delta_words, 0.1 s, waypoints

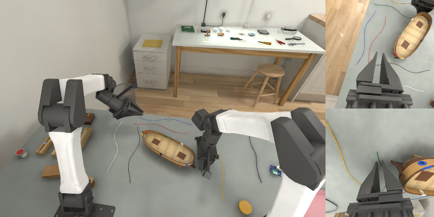R 161 639 336, -8 100 1, -99 -8 9, 13. L -100 530 550, 69 72 -2, -6 2 -100, 14. Camera 651, 0 68 74, 100 0 0

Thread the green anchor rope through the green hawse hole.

R right 5 near 1 tipright 1 close 11 L right 0 tipaway 0
